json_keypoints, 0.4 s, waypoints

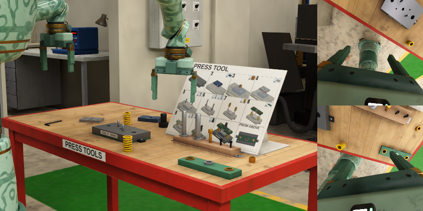R 436 -376 195, 0 3 -100, 24 -97 -3, 110. L 406 68 265, 0 0 -100, 0 -100 0, 110. Base. Camera -876 -1103 439, 85 50 -18, 51 -86 0
{"right": {"points": [436.4, -379.1, 314.6, 420.9, -312.7, 196.3, 452.0, -438.9, 192.9]}, "left": {"points": [406.4, 68.0, 384.6, 406.3, 3.0, 264.6, 406.3, 133.0, 264.6]}, "base": [0.0, 0.0, 0.000]}

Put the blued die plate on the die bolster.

{"right": {"points": [437.0, -379.6, 315.1, 418.6, -316.5, 195.5, 452.3, -442.0, 194.7]}, "left": {"points": [406.0, 68.3, 385.0, 405.9, 3.3, 265.0, 405.9, 133.3, 265.0]}}
